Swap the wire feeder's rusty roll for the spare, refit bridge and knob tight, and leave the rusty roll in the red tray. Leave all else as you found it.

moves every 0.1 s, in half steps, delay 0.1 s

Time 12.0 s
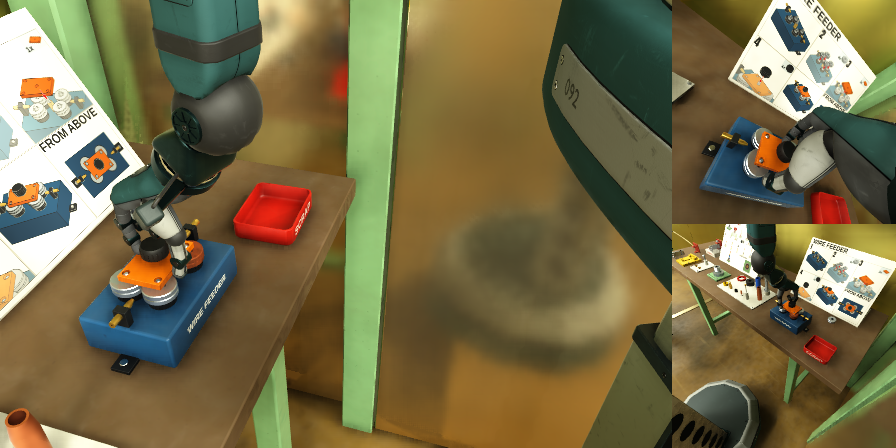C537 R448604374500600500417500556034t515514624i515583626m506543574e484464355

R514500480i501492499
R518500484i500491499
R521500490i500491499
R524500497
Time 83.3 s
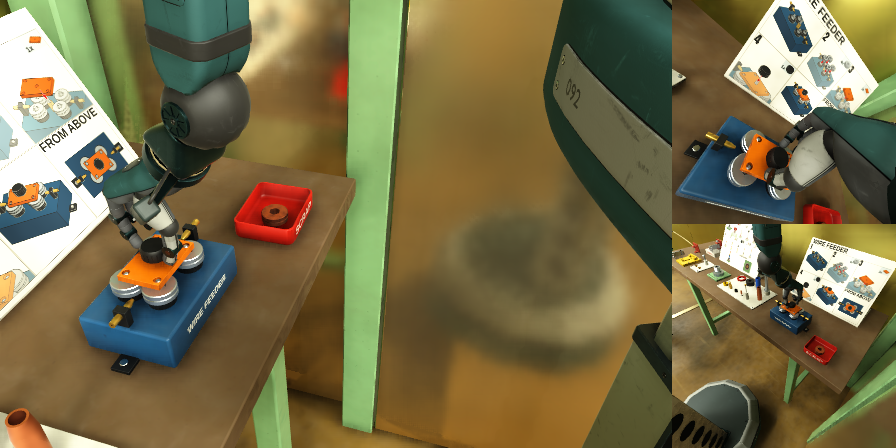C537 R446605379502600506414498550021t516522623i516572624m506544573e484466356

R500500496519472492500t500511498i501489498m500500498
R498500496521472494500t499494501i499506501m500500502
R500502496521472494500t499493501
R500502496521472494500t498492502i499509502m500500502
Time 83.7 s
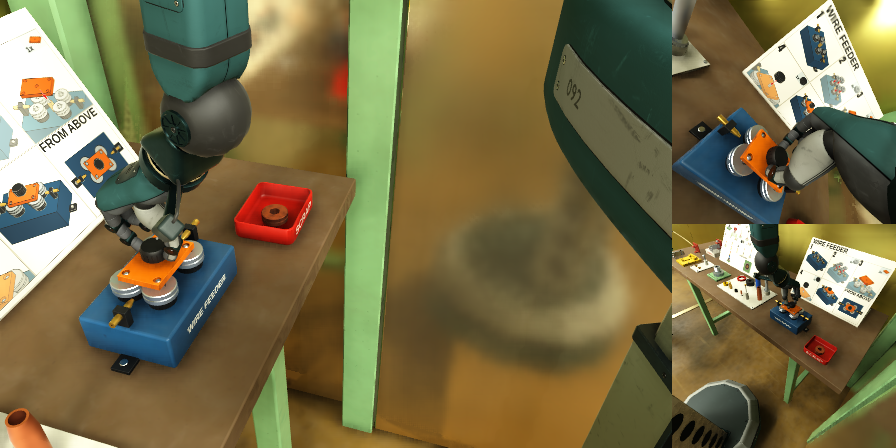C537 R446605379504597524404497528018t516523624i516569624m506543573e483466355

R502502496519474494500t499497501i499504501
R502500496517478494500t500501500i500501500
R500500498513484494500
R500502498506492497500
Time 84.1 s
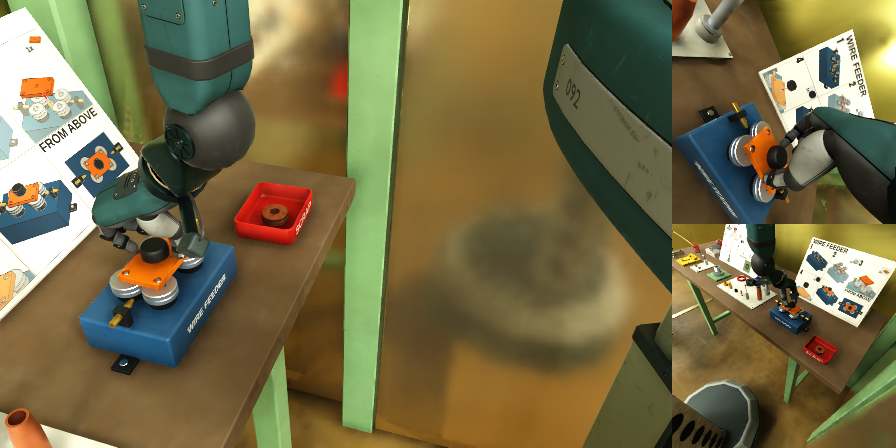C537 R446605379504593537401499512026t515518625i515575625m506543574e482467354

R500500500
hold
Rt500506500i500495500
Rt500511500i500489500
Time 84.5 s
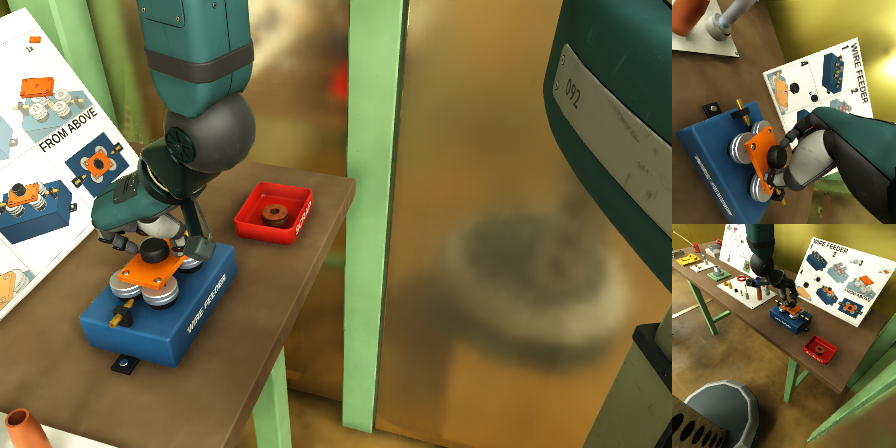C537 R446605379503592540400500508025t515519624i515574625m506543574e482467354

Rt500507500i500492500
Rt500506498i500496499m500500499
Rt501514496i501490497m500500497
Rt502523492i503481493
Rt502524492i503480493m500500497
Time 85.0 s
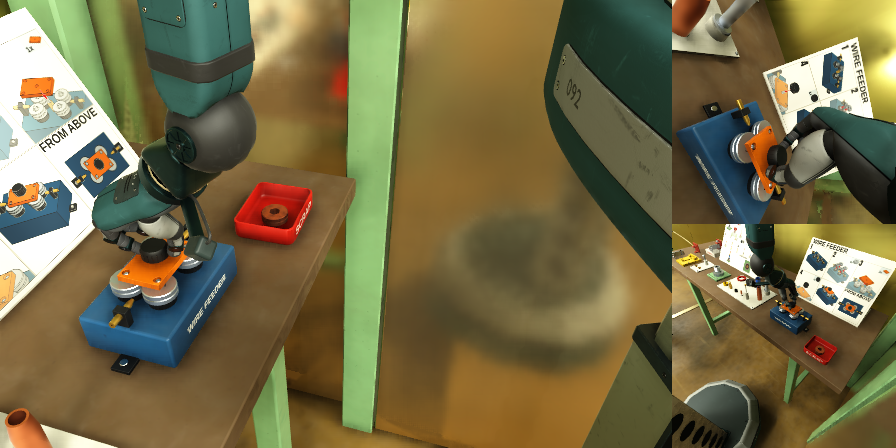C537 R446605379503592540400500508015t515525624i515567625m506544573e482467354

R498498500496506502500t503526492i504478493m500500497
R498498500490512503500i503479493m500500497
R498498502484520504500m500500497
R498498502481524506500m500500497
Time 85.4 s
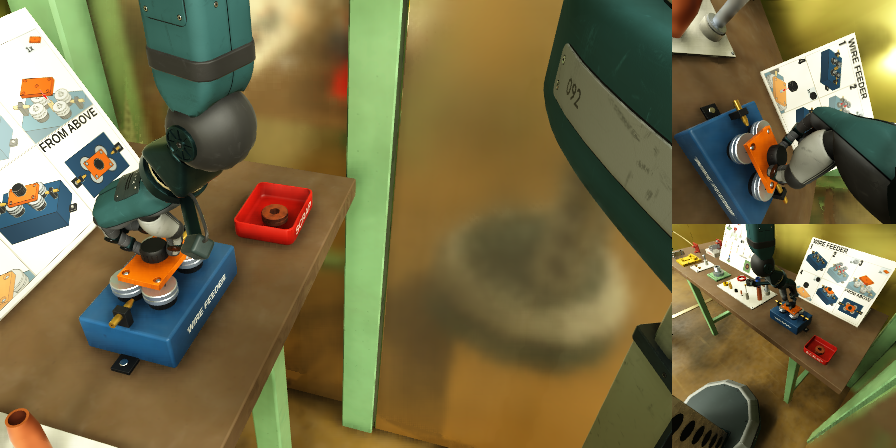C537 R446605379504594535401499514013t514526624i517565625m506544569e482467354

R498498504479528506500
R498498504479530508500t507526492m500500497
R498498504479530508500
R499498506479530508500m500500497
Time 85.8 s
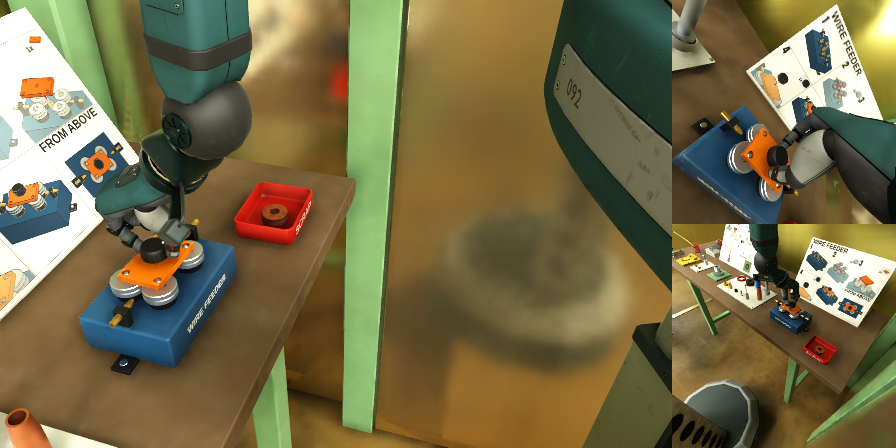C537 R446605379504598519406497534013t512526624i516565625m506544566e483466355

R501498506481530508500
R501498506481530510500
R501498506481530512500t509526491m500501499
R501498506481532512500
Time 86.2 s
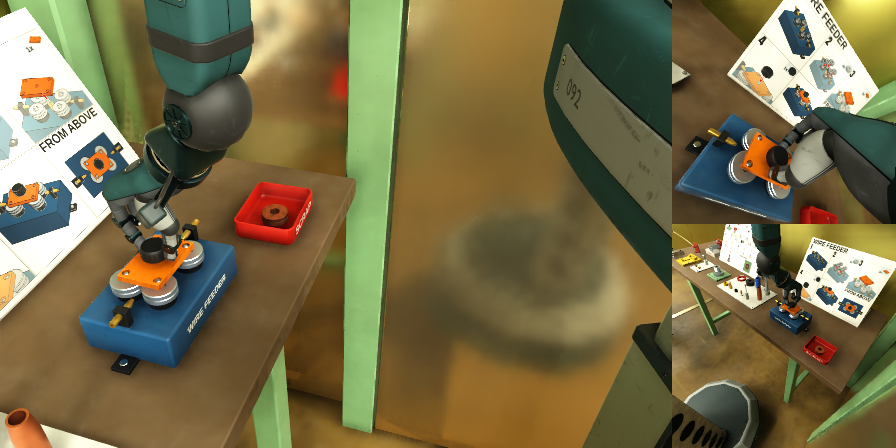C537 R446605379501600506414498551013t511526624i516565624m506544563e484466356

R501500506481530512500
R501500506483530512500
R500500504487524509500t511526491
R500500504491518507500
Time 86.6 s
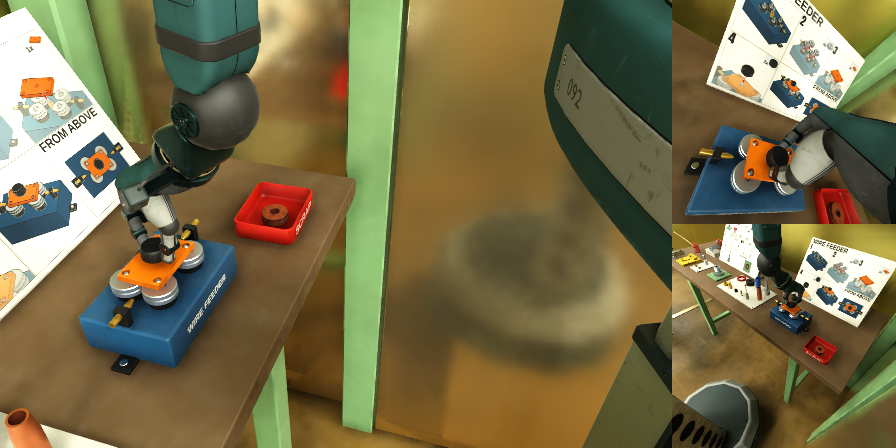C537 R446605379491599492429499570013t511527624i516565624m506545563e485466358

R500500504494512505500
hold
hold
Rt509520494i501485495
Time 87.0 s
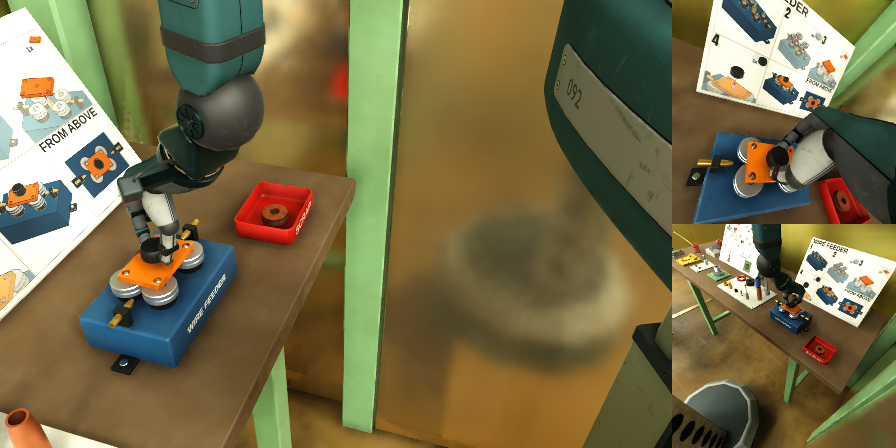C537 R446605379488599489433500575013t511527624i516565625m506545563e485466358

Rt503507499i500495499
Rt500499500i500501500
Rt500497500i500503500
Rt501496500i501505500
Rt503491500i500511501m500499505
Rt504492500i499508501m500498507
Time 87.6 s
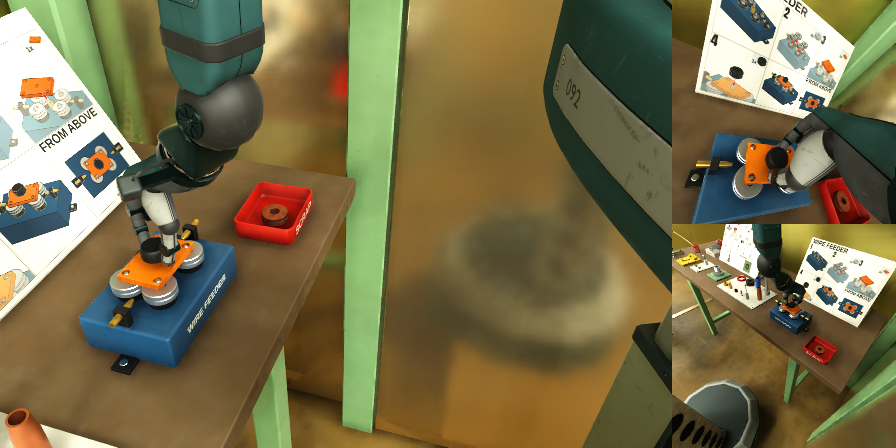C537 R446605380488599489434500575020t511522624i516569625m506545563e485466358

Rt503495500m500498508
R500500500500500500500t502500500m500500506
Ri500501500m500501505
R500496500i500501500
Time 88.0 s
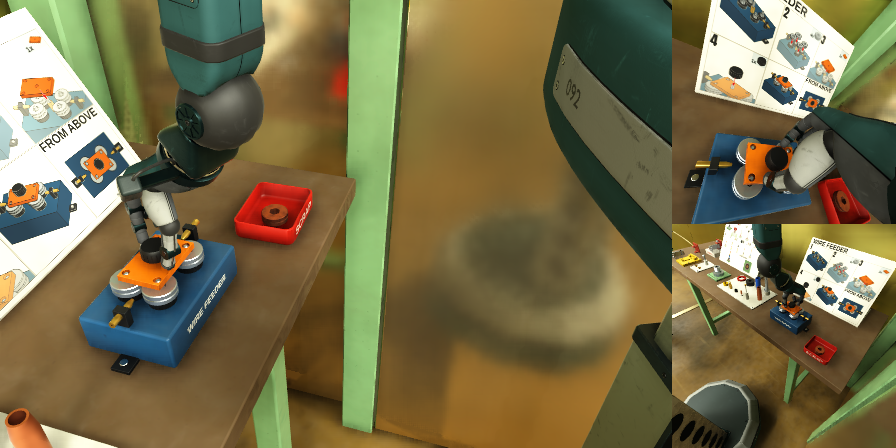C537 R446605380488599489434500575028t515516624i515575626m506543572e485466358

R500484500
R502470498
R506454495502498500500
R509442493502496498500
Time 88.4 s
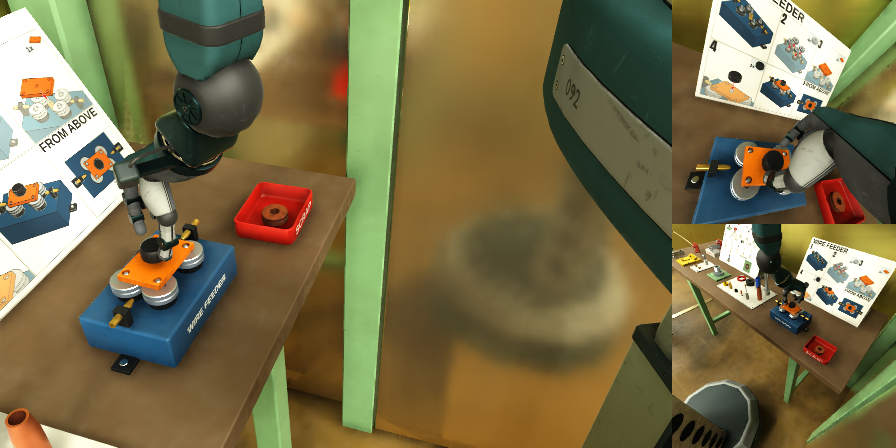C537 R447599379488599490433500575028t515517624i515576626m506544574e486460357

R520442484506490495500
R533448474509484491500t500494500i500506500
R544450465511478489500t500490500i500511500
R548452460511476489500
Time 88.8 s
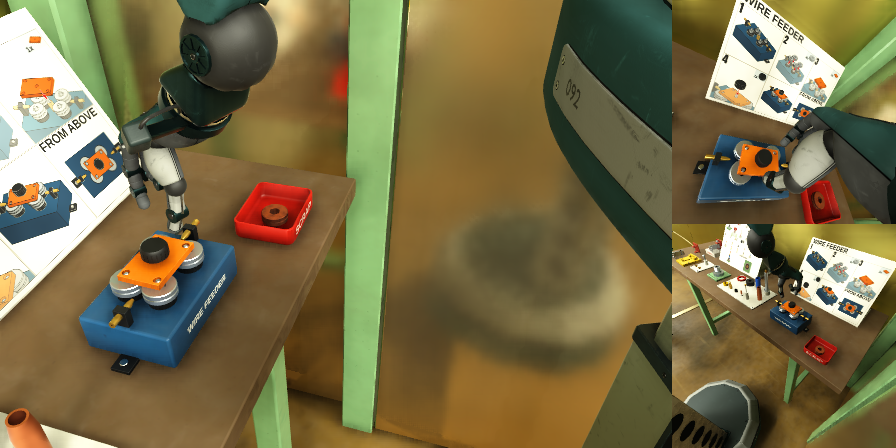C537 R454587375494600495426499567035t515513624i515581626m506544574e491448353

R540462465509480491500
R528476477507486493500
R513488489
R502496498500498498500
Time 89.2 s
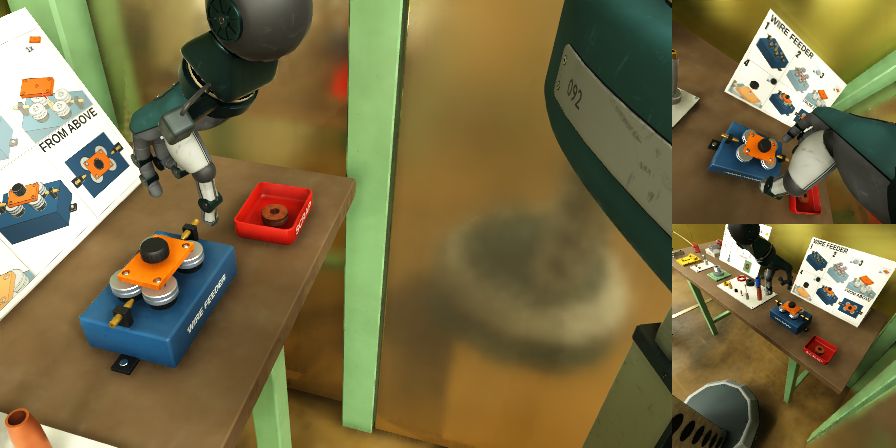C537 R460581369499600500419499558043t515507624i515587626m506544574e494441350

hold
hold
hold
hold
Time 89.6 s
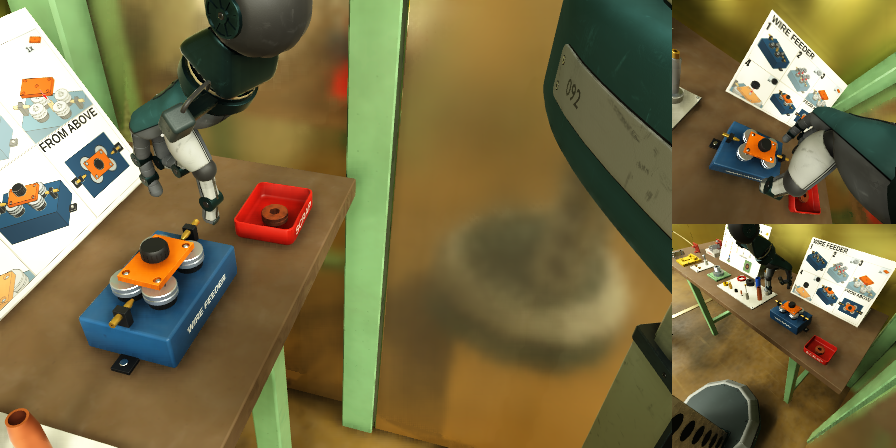C537 R460581369500600500419500558043t515507624i515587626m506544574e494441350

hold
hold
hold
hold
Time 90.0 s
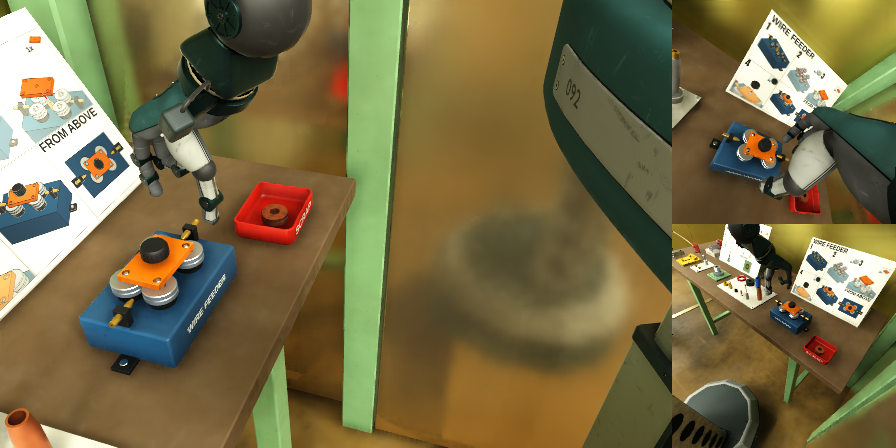C537 R460581370500600500419500558043t515507624i515587626m506544574e494441350

hold
hold
hold
hold
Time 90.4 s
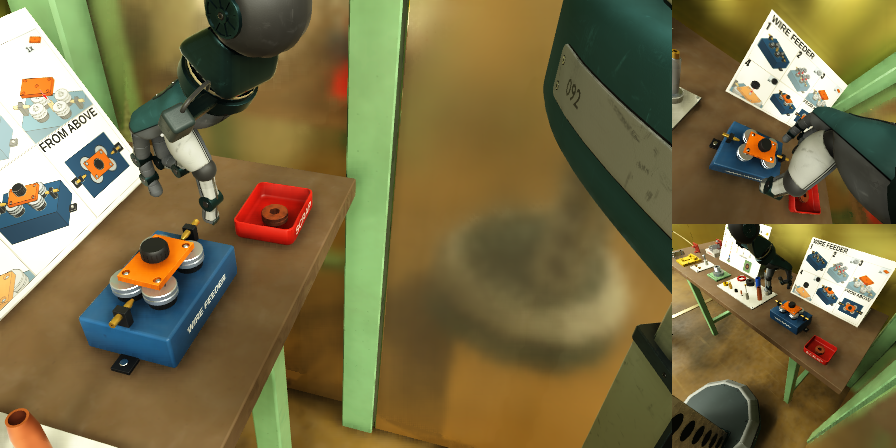C537 R460581370500600500419500558043t515507624i515587626m506544574e494441350

done
